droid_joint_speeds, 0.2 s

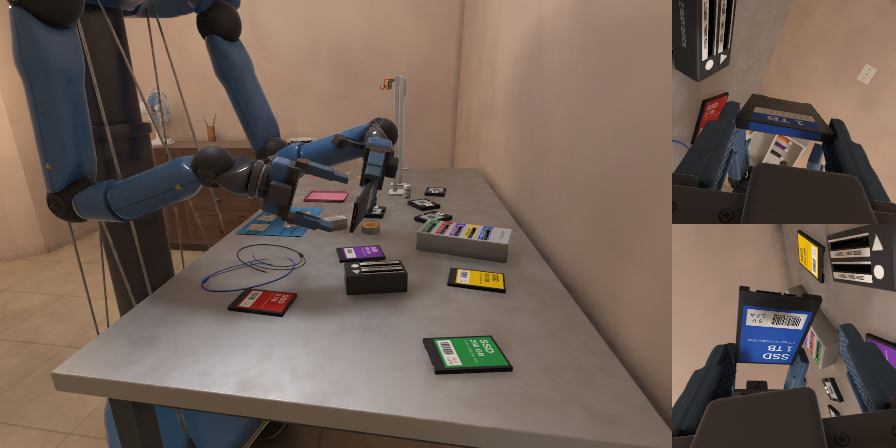R joints -13 -12 121 17 -39 76, 536 -67 156, 86 39 -32, -31 -8 -95, 86. L joints -2 17 91 65 -84 35, 580 -2 165, 21 -90 -37, 29 -30 91, 69. Torso joints 658. Base. Camera 843 -685 349, -42 85 -32, 90 43 -3

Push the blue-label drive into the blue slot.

[-0.25, 0.32, -0.22, -0.24, -0.31, -0.80, 0.51, 0.04, 0.43, 0.06, -0.93, -0.46, -0.08, 0.37, 0.000, 0.000, 0.000, 0.00]
